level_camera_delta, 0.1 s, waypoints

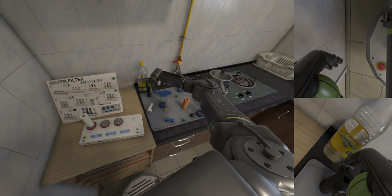R 20 534 642, 1 100 0, -31 0 95, 42, tips 15 18 124, 23 75 125, 6 75 125, -10 40 66, -21 39 60. L -235 956 -185, 54 61 -59, 69 -71 -10, 96, tips 15 12 123, 21 -106 124, 4 -106 125, -13 -107 122, -28 -104 102. Base. Head -25 45. Camera 1443, 0 71 71, 100 0 0

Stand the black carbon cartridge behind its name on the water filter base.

R500499500500500500493t500504500i500496500m500496500r500500500l499501499 L500500500500500500500 B500500500 E501500
